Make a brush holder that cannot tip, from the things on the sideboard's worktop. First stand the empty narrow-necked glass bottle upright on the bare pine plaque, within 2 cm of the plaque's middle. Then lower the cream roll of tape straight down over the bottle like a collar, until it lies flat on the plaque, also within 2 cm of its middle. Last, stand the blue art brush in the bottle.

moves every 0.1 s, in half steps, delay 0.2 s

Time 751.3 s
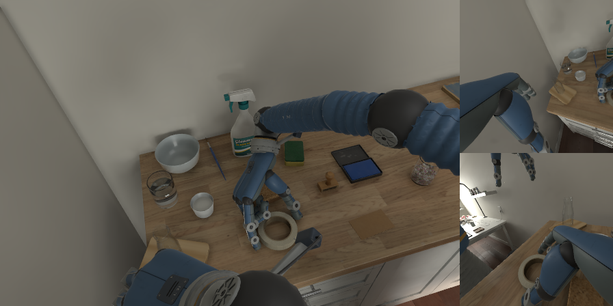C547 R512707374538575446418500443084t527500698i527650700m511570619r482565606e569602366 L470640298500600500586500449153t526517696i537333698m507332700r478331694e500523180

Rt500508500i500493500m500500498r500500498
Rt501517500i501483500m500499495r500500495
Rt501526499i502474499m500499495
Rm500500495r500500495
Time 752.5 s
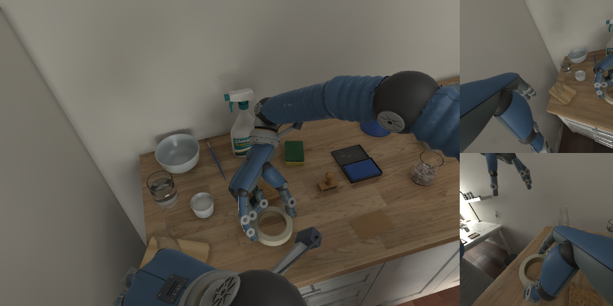C547 R507695373533575443414500450067t526512698i526640700m511570605r481566593e569590364 L470640298500600499586500449153t526517696i537333698m507332700r478331694e500523179

R411410475502532501500i502480500e492452474
R408414475502534501500
R404418475502536501500
R399422474500538503500
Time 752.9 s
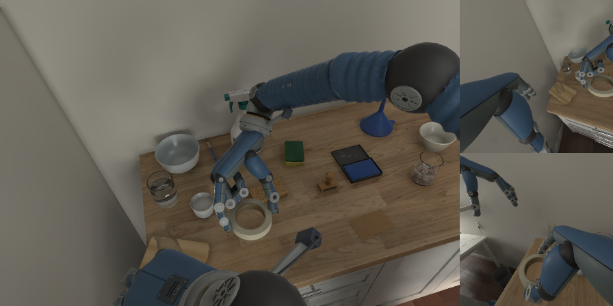C547 R492679369522575438406501467068t526512698i527640700m511572602r481569590e569575360 L470640298500600499586500449153t526517696i537333698m507332700r478331694e500523180

R396430471500538503500
R393438472500538503500
R390450469502538501500
R387460467502538501500e473494457
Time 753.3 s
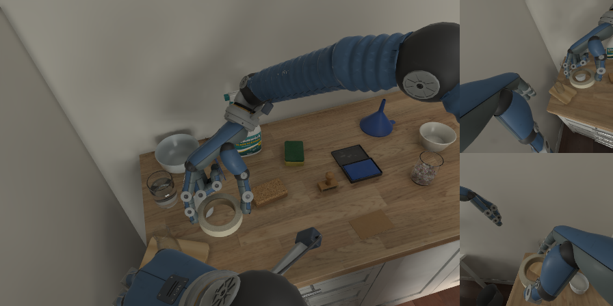C547 R473665365508575435401500489068t526512698i527640700m511572602r481569590e568564353 L470640298500600499586500449153t526517696i537333698m507332700r478331694e500523180

R387474467502538501500
R391488465502538501500t501519500i501481500m500500499
R415500470502532504500
R444510478502524504500
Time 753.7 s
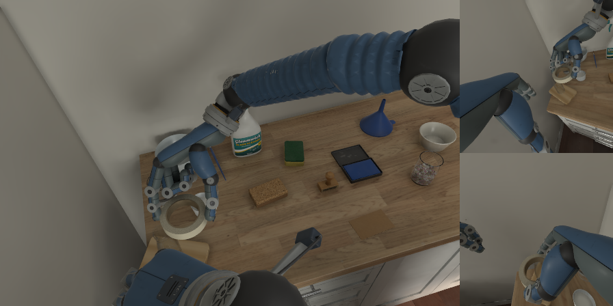C547 R452658360494575434401501511068t526512698i527640700m511572602r481569590e564560344 L470640298500600499586500449153t526517696i537333698m507332700r478331694e500523180

R476510489502516504500t502521499i502480500
Rt502522499i502479500
hold
hold
